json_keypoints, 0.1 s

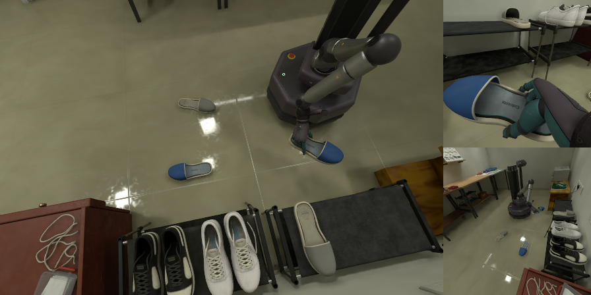R 476 75 265, 5 55 -84, 99 -10 -1, 60, tips 14 -4 125, 15 97 126, 6 45 63, -10 43 55, -22 42 50. Base. Camera 1025 -132 1308, -32 -18 -93, -41 91 -3
{"arm": {"points": [469.8, 10.0, 365.8, 435.6, 79.5, 265.7, 515.4, 71.3, 265.0], "thumb": [13.8, -3.9, 124.6], "index": [15.3, 97.2, 126.2], "middle": [6.2, 45.2, 62.5], "ring": [-10.0, 43.4, 55.5], "little": [-21.8, 42.0, 50.4]}, "base": [0.0, 0.0, 0.000]}

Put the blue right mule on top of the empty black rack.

{"arm": {"points": [472.3, 42.4, 406.2, 459.9, 115.0, 306.0, 521.8, 95.6, 305.4], "thumb": [16.4, 15.2, 126.6], "index": [15.9, 79.5, 128.0], "middle": [6.3, 44.4, 63.1], "ring": [-10.1, 43.7, 55.3], "little": [-21.4, 42.0, 50.4]}, "base": [0.1, -0.2, 0.000]}
